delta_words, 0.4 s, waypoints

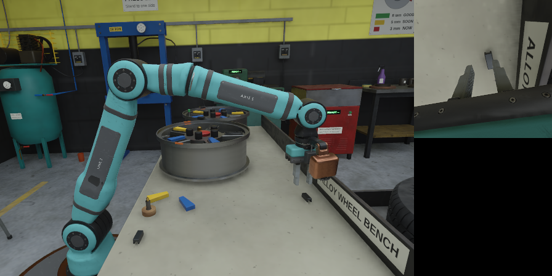R 303 370 728, 0 100 0, 99 0 10, 33. Base. Camera 435, -1 28 96, 100 3 0

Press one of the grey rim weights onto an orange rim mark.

R right 15 down 11 near 10 tipaway 0
